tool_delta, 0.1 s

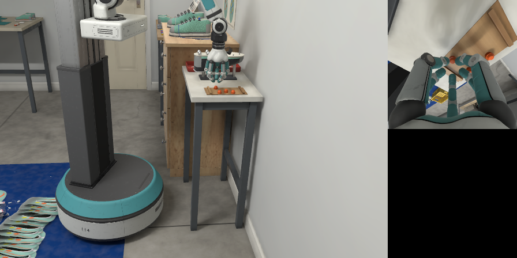R 127 502 1629, 0 100 0, -9 0 -100, 30, tips 0 -23 147, 22 -7 147, 13 18 147, -13 19 146, -22 -7 146. Camera 1379, 1 43 90, 100 -3 0

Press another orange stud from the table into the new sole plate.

R499500518500500510500t500500500i500500500m500499500r500500500l500500500
